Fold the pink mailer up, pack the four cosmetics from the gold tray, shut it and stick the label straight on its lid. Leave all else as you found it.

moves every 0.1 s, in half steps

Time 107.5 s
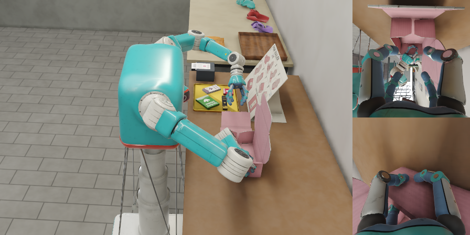C534 R588786569557582502439540569012t500486619i515500619m500511617r490500619e557717499 L581750654500568426571552548058t500535623i536500624m500464623r464500623e531711743

L510546605518502499500t500488500i487500500m500512500r512500500
L508562605528502500500t500496499i494500499m500506499r506500499
L505578586534502500500t500485494i478500491m500521492r521500492
L502594566538500500500t500497499i495500499m500504499r504500499
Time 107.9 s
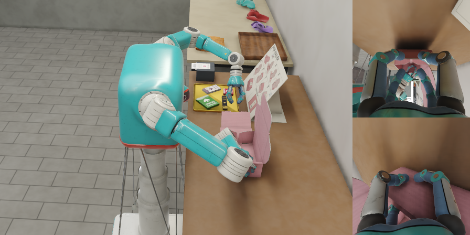C534 R588786569557582502439540569012t500486619i515500619m500511617r490500619e557717499 L583765675499582443571541557029t500522621i520500620m500479620r479500620e525709747

L502606540532500500500t500486495i481500492m500518493r519500492
L501612510520500499500t500505503i506500503m500494503r495500503
L500594472502500498500i507500503m500494503r493500503
L498556432480500499500
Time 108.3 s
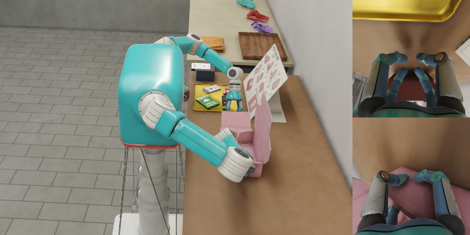C534 R588786569557582502439540569012t500486619i515500619m500511617r490500619e557717499 L583786674499586450572536560031t500523622i520500622m500479622r479500622e528717743

L497518412460500500500
L497486412444500501500i503500501
L498468430446500501500
L499462452462498500500
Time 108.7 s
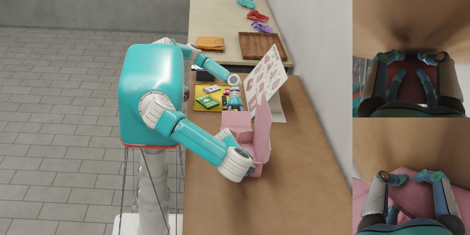C534 R588786569557582502439540569012t500486619i515500619m500511617r490500619e557717499 L582782656498563422571555543036t500525623i524500623m500476623r475500623e527730738

L500462462478498501500
L498464462486500499500
L498468460492500500500
L498472456494500502500
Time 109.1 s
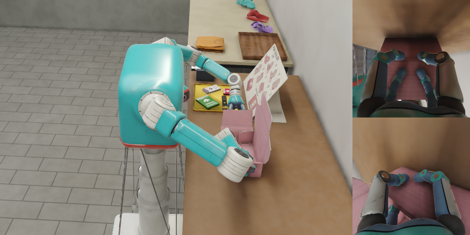C534 R588786569557582502439540569012t500486619i515500619m500511617r490500619e557717499 L582774648499555416571559538036t500525623i525500623m500476623r475500623e528731737

L499474452
L497480452498500500500
L499486452502500498500
L497492450506500500500
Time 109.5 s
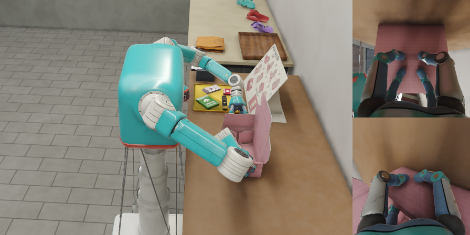C534 R588786569557582502439540569012t500486619i515500619m500511617r490500619e557717499 L582770637499555416571559538035t500525623i525500623m500476623r475500623e533731734

L497494454514500501500m500499501
L498498462524502499500
L498504470532502500500
L497510476538500500500m500498501
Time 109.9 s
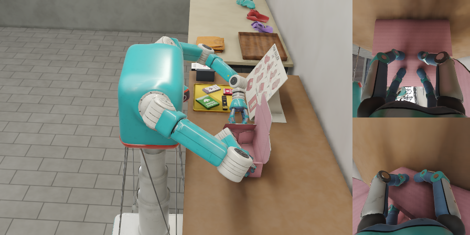C534 R588786569557582502439540569012t500486619i515500619m500511617r490500619e557717499 L582770630498570429571551548035t500525623i525500623m500476623r475500623e543725729

L497514482540500500500
L499518486538500500500
L498524492532500500500
L498528500522500499500m500498501
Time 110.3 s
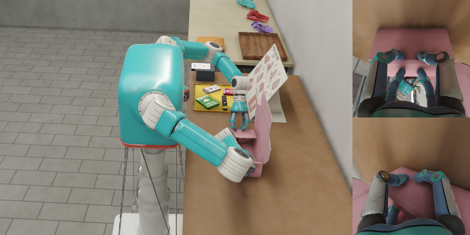C534 R588786569557582502439540569012t500486619i515500619m500511617r490500619e557717499 L582772627499585448572537559037t500525623i525500623m500475623r475500623e553718721

L498530504512500499500r500500501
L496532504508500500500
L498528502508500500500
L498526500512500501500
